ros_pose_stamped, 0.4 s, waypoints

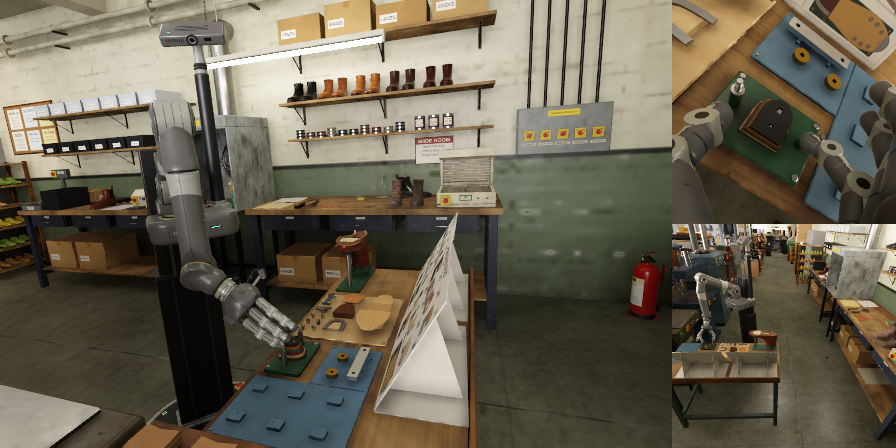R 579 156 887, 49 63 -61, 87 -35 33, 125, tips 0 -62 177, 30 86 178, 0 86 178, -30 28 179. Base. Camera 1471 -145 1367, -86 46 -21, 49 87 -7
pose: {position: {x: 0.5793, y: 0.1563, z: 0.8873}, orientation: {x: -0.701, y: -0.559, z: -0.430, w: 0.106}}
gripper: {position: 0.1254}
thumb: {thumb_x: 0.0000, thumb_y: -0.0623, thumb_z: 0.1771}
index: {index_x: 0.0303, index_y: 0.0864, index_z: 0.1780}
middle: {middle_x: 0.0000, middle_y: 0.0863, middle_z: 0.1780}
ring: {ring_x: -0.0303, ring_y: 0.0284, ring_z: 0.1789}
base: {forward: 0.0000, left: 0.0000, turn_left: 0.000}

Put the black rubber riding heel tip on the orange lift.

pose: {position: {x: 0.6251, y: 0.1953, z: 0.9275}, orientation: {x: -0.734, y: -0.513, z: -0.433, w: 0.102}}
gripper: {position: 0.1476}
thumb: {thumb_x: 0.0000, thumb_y: -0.0868, thumb_z: 0.1756}
index: {index_x: 0.0303, index_y: 0.0848, index_z: 0.1774}
middle: {middle_x: 0.0000, middle_y: 0.0848, middle_z: 0.1774}
ring: {ring_x: -0.0303, ring_y: 0.1063, ring_z: 0.1679}
